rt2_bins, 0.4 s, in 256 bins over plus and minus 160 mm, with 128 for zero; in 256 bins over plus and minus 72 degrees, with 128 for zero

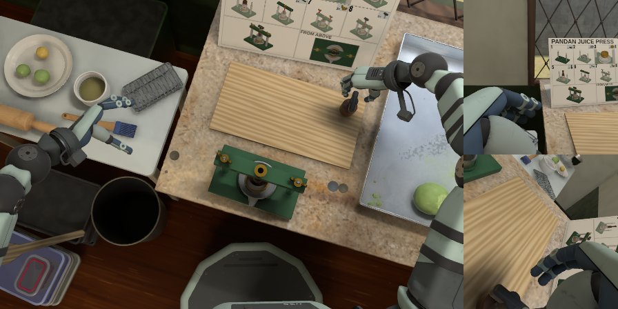R 587 -238 120, -6 -4 -100, 41 91 -6, 37, tips 13 15 105, 20 64 105, 5 64 105, -8 34 55. L 474 272 271, 0 -77 -64, -100 0 1, 81, tips 13 10 103, 18 -89 104, 3 -89 105, -11 -90 102. Base. Camera 225 72 1093, 22 -1 -98, -2 -100 0

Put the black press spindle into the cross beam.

0 129 130 124 127 127 136 137 128 128 128 128 128 128 128 128 128 128 128 128 128 128 128 128 128 128 0 128 128 128 128 128 128 128 128 128 128 128 128 128 128 128
